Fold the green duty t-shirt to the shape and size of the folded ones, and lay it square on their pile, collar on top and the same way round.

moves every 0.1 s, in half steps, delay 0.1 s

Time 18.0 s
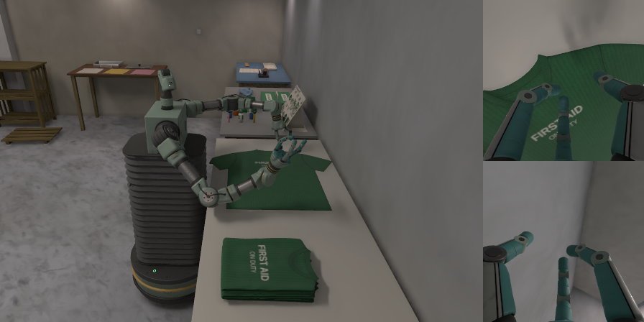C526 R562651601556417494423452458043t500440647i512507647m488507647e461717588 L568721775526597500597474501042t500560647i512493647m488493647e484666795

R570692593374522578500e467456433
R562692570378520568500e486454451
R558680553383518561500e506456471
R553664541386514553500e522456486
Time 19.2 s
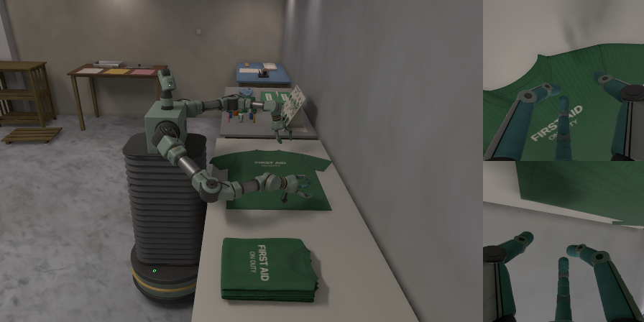C526 R586722629584538539470471591043t500440647i512507647m488507647e470697583 L568721775526597500597474501042t500560647i512493647m488493647e484666795

R487532512416456523500e551448533
R480524504421454522500 L496498501
R476514497425452521500
R475506493431450521500
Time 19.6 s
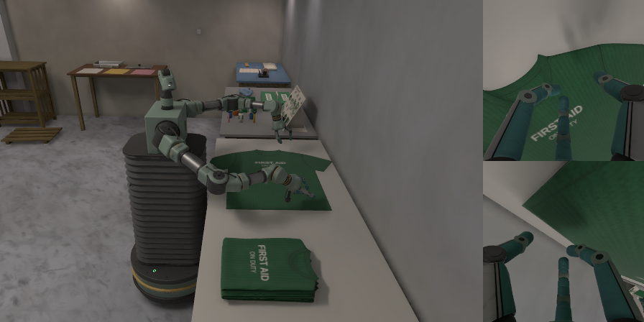C526 R584729630569564534450509586043t500440647i512507647m488507647e477689587 L568721775526597500597474501042t500560647i512493647m488493647e484666795

R472498487434450522500
R471492486439450522500
R468486483445452519500e532450527
R470482478451454520500e525450526
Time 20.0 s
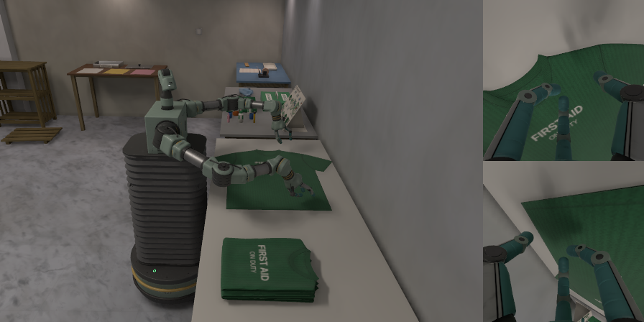C526 R580730628553581524427529561043t500440647i512507647m488507647e482681591 L568721775526597500597474501042t500560647i512493647m488493647e484666795

R470478478455454519500
R472476477459458517500
R473474479464460516500
R476474479468464515500
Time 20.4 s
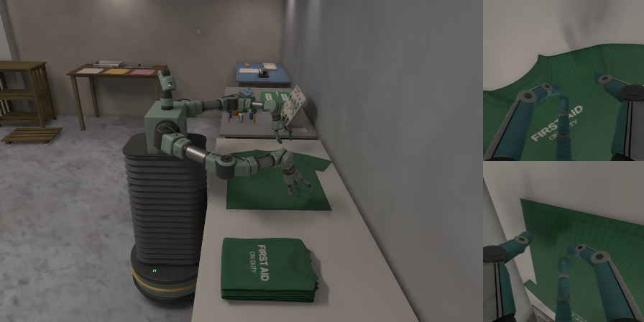C526 R575727624540591514412534533043t500440647i512507647m488507647e484675593 L568721775526597500597474501042t500560647i512493647m488493647e484666795

R477472480472468514500
R481474482475472514500e517468525
R483476483479476513500
R484478485482480510500
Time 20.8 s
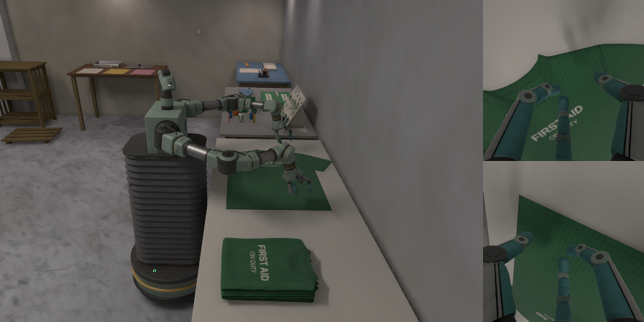C526 R572724620531595505405530511043t500440647i512507647m488507647e486670595 L568721775526597500597474501042t500560647i512493647m488493647e484666795

R487482488487484509500
R489486491490488506500
R492490494493492504500
hold
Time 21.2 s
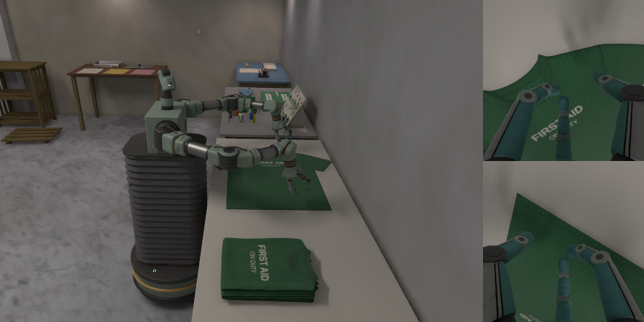C526 R570721618526597501403526500043t500440647i512507647m488507647e487667596 L568721775526597500597474501042t500560647i512493647m488493647e484666795

hold
R496496501
hold
hold
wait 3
